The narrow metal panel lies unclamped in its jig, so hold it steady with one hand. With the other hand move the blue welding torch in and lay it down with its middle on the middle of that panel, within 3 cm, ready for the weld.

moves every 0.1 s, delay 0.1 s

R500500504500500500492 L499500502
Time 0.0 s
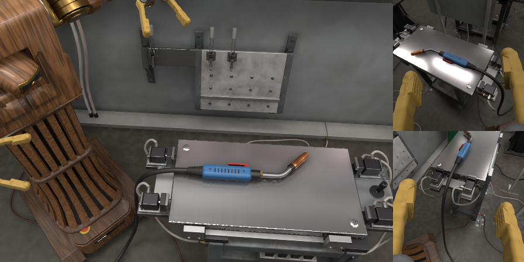C554 R402671351587542525517522404100e281631319 L479641430543547423418486445100e449661535

R507504503501501501500 L503504499501498501500
R517509499502504503480 L509513495503495503494
R532517495503506504500 L515525488504493505500
R544523492504507505484 L519535482505492506496
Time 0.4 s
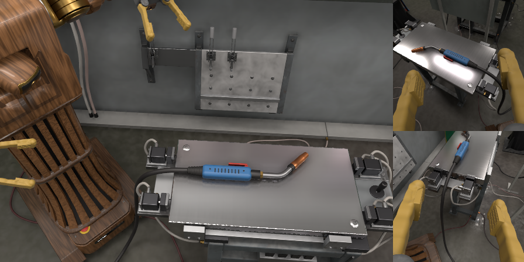C554 R408674349587544523513524404079e287633317 L482645428545551427421485441094e451658534

R552527493505507505500 L521541478505491506500
R555528494505508505484 L521543474505490506496
R555529495506510506500 L520544472506488507500
R555530496507513508483 L518544470508486509496
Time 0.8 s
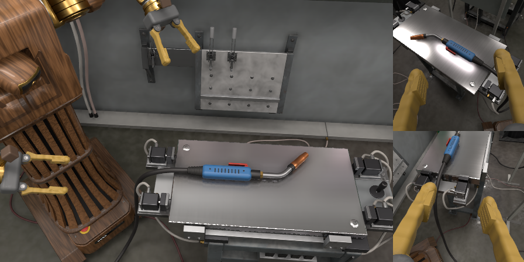C554 R426683347586548518503531405053e308640312 L490660419549559435429483431086e458651529

R555531497508515510500 L517543469509484510500
R555532498509516511483 L516543468510483511496
R553533499509516512500 L514543467510483511500
R552534500509516512484 L513542467510483511496
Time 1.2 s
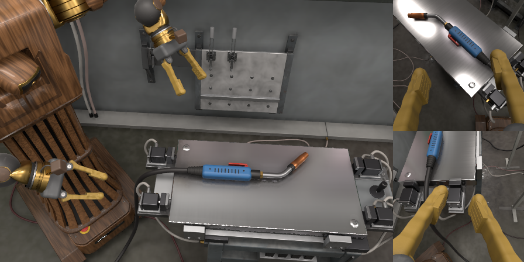C554 R445694345581558509482539410026e330646314 L496675408551572452446484418078e471639512

R551535501509517512500 L512542466510482511500
R550536502509517512485 L512542466510482511497e524484416
R549537502509517511500e564520535 L511542466510482511500
R547539502509516511500e562524541 L509543466510483511500
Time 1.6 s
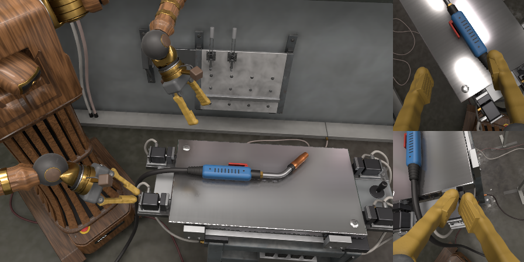C554 R466708345572570501457545422000e352650323 L501692395548584475469489406071e479632489

R544541503508515511500 L508543466509485510500
R542542503507513510500 L508543466507487508500
R536540503505511508500 L508541469506489507500
R528536502505510506500 L507539473505491506500
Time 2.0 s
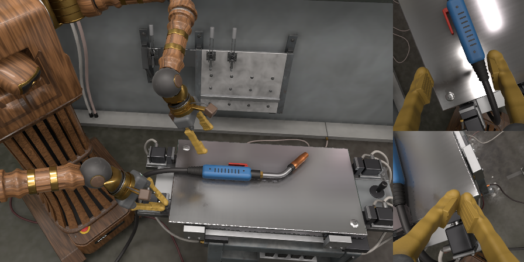C554 R479721346564577498442545432000e370658338 L505705385542590489483495402071e481634466

R517527502504510506500 L505532479504492505500e494523448
R508519502505510506500 L503524486504492505500e493522455
R501511502503507505500 L501514493503493504500
R496504502502504503500
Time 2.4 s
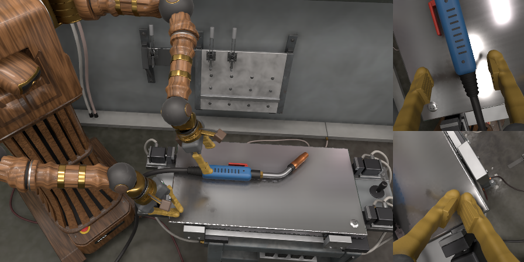C554 R486730346557582496432544442000e379664352 L507715379537593497493500400071e480639455

hold
hold
R493496503 L499499501
hold
hold
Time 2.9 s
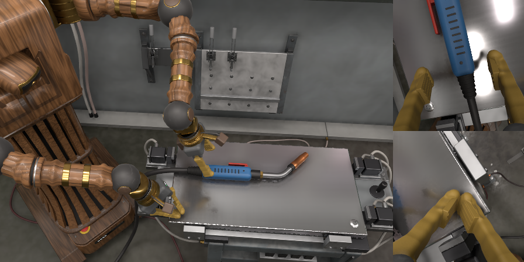C554 R486731346556583496431544443000e380664354 L507715378536593498494500400071e480639454

hold
L498499502
L497498503
hold
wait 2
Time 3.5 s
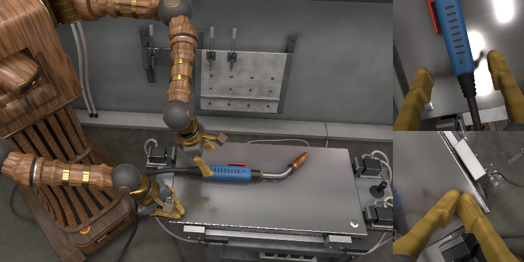C554 R486731346556583496431544443000e380664354 L506715378536593498494500400071e480639454

hold
R493498503
R493500503
R492503504
R492503504
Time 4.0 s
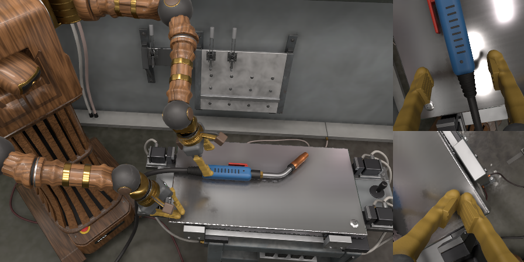C554 R486732345556583496431544443000e380665355 L506715378536593498494500400071e480639454

R492503504
R492503503
hold
R492502503
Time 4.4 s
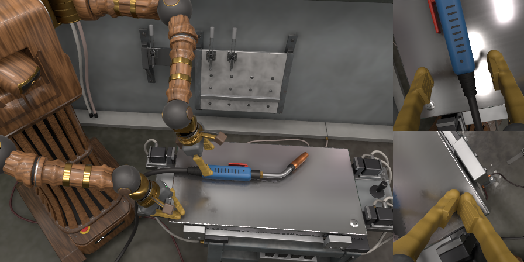C554 R486733345557582496431544443000e380665356 L506715379537593498494500400071e480639454

hold
hold
L504510499
R492501503 L507521498
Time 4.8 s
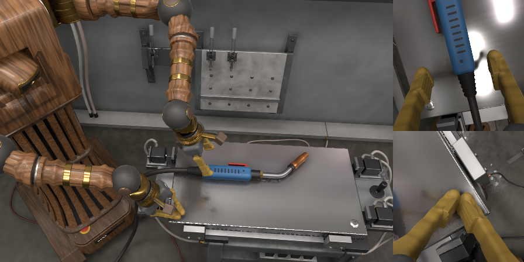C554 R486733345556582496431544443000e380665356 L506715378537593498494500400071e480639454

L509532498
R492500503 L508536498
L505531500
L502523500e494523483
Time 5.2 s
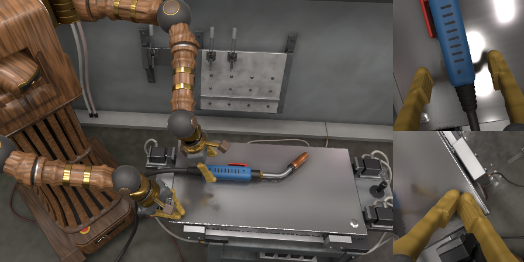C554 R486733345556583496431544443000e380665355 L509727377536593498494501400071e479644450

L500512501
hold
hold
L500500502500501500460
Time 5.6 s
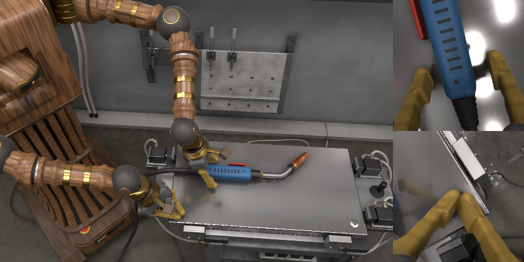C554 R486733345556583496431544443000e380665356 L510730377536593498494500400071e479647449

L499500502500501500460
L499500502500500500460
L499499501500500500463
hold
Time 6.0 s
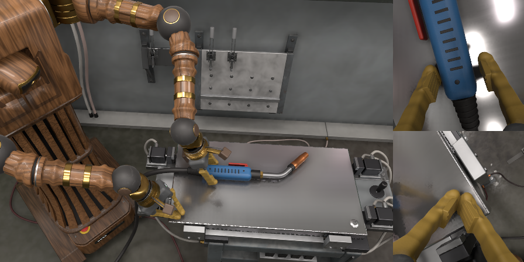C554 R486733345556583496431544443000e380665356 L510731377536593498493500400040e479647450

hold
L499498501
L499493501
L499488501
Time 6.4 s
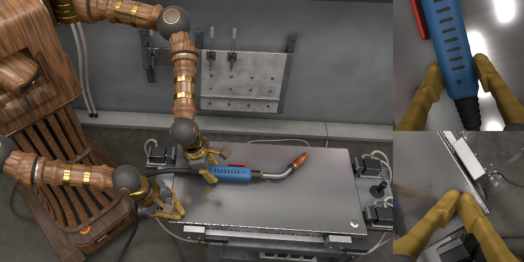C554 R486733345556583496431544443000e380665356 L510731377536593498493500400039e479647450

L499481500
L499477500
R492499504 L498479501
hold
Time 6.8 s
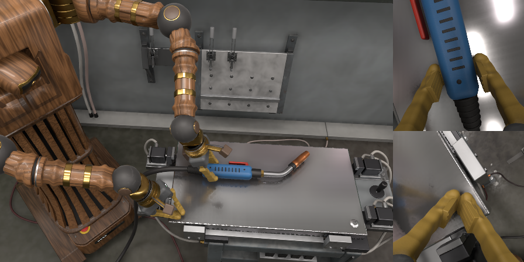C554 R486733345556583496431544443000e380665356 L510726377536593497493500400039e479644451

L499491501
R492500504
hold
hold
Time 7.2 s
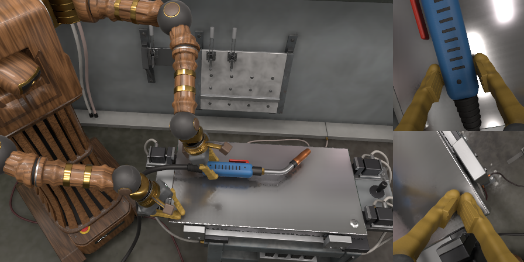C554 R486733345556583496431544443000e380665356 L510724377536593497493500400039e479643451

hold
hold
L498496502
hold
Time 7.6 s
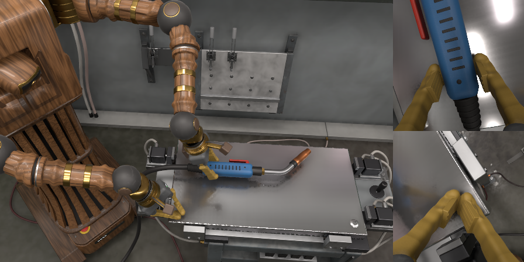C554 R486733345556583496431544443000e380665356 L510724377536593497493500400039e479643451

L500496499
L502496493501501500500
L505497485501502500500
L508499480500503500500
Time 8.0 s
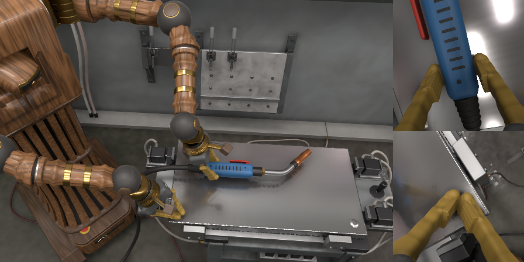C554 R486733345556583496431544443000e380665356 L511724375536593498492500400039e478644448

R492499504 L510501479500504499500
L512504482500503499500e485522467
L511505487500503499500
L509507492
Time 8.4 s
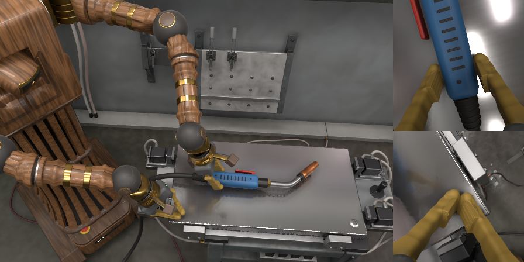C554 R486733345556583496431544443000e380665356 L515727368536593496489500401039e476648441

L506506497500502499500
L503504500
L501501501
hold
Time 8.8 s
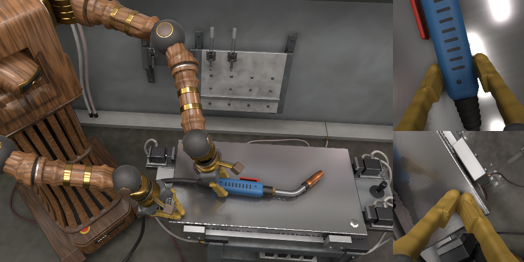C554 R486733345556583496431544443000e380665356 L518730366535594495486500401039e474650439

hold
R491500504
hold
hold
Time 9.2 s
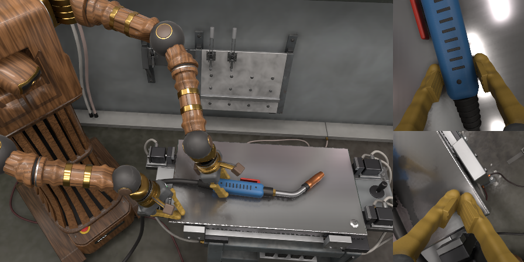C554 R486733345556582496431544443000e380665355 L518730366535593495486500401039e474650438

hold
L497495503500500500500
hold
hold
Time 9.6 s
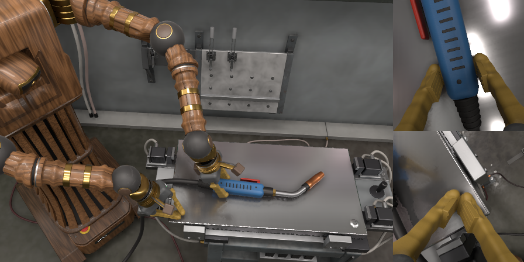C554 R486733345557582496431544443000e380665355 L518730366535594495486500401039e474650439

hold
hold
L499499502500500499539
hold
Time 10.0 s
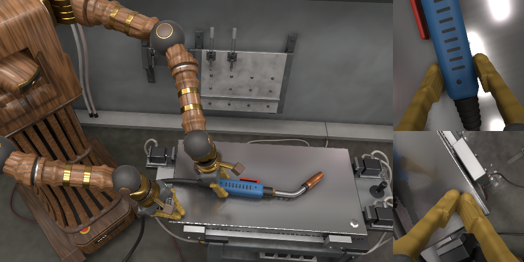C554 R486733345557582496431544443000e380665355 L517730366535594495486500401039e474650439

hold
hold
hold
hold
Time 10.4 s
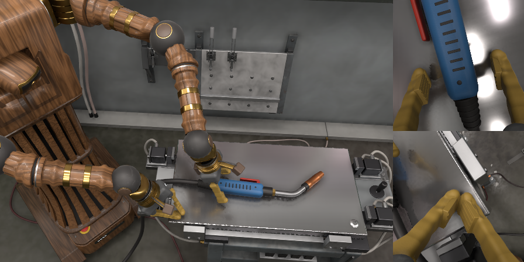C554 R486733345557582496431544443000e380665355 L518730366535593495486500401078e474650438

R492497504 L498497503
R492489504 L498490503500500499500
R491477504500500500540 L499479503500500499522
R487461505499500499540 L497465504
